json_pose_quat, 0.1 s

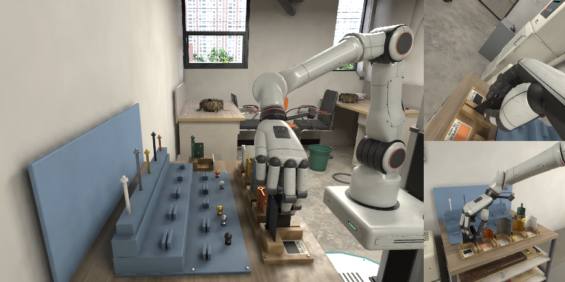R 490 290 52, 6 8 -100, 0 100 8, 18, tips 21 47 176, 34 86 178, 9 87 178, -14 57 91, -31 56 81. Base. Camera 675 801 359, -3 -96 -29, -100 4 0
{"arm": {"position": [0.490, 0.290, 0.052], "rotation": [0.028, 0.002, 0.999, 0.040], "gripper": 0.018, "thumb": [0.021, 0.047, 0.176], "index": [0.034, 0.086, 0.178], "middle": [0.009, 0.087, 0.178], "ring": [-0.014, 0.057, 0.091], "little": [-0.031, 0.056, 0.081]}, "base": [0.000, 0.000, 0.000]}

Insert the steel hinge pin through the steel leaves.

{"arm": {"position": [0.490, 0.289, 0.069], "middle": [0.009, 0.086, 0.178], "ring": [-0.014, 0.057, 0.094], "little": [-0.030, 0.055, 0.083]}}
